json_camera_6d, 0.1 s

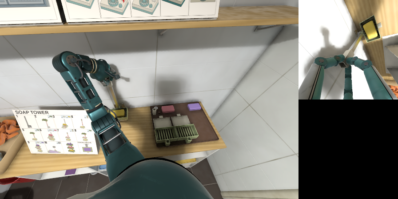R -234 -105 600, -5 25 97, -79 58 -20, 12, tips 0 -20 152, 2 1 150, -18 10 152. Base. Head 10 49. Camera 1533, 0 -66 -75
{"arm": {"position": [-0.234, -0.105, 0.600], "rotation": [0.605, 0.777, -0.172, -0.794, 0.575, -0.195], "gripper": 0.012, "thumb": [0.000, -0.020, 0.152], "index": [0.002, 0.001, 0.150], "middle": [-0.018, 0.010, 0.152]}, "base": [0.000, 0.000, 0.000], "head": [0.171, 0.850]}

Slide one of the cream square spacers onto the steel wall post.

{"arm": {"position": [-0.234, -0.101, 0.605], "rotation": [0.605, 0.777, -0.171, -0.794, 0.575, -0.195], "gripper": 0.000, "thumb": [-0.001, -0.003, 0.144], "index": [-0.007, -0.004, 0.144], "middle": [0.000, -0.005, 0.139]}, "base": [0.000, 0.000, 0.000], "head": [0.171, 0.850]}
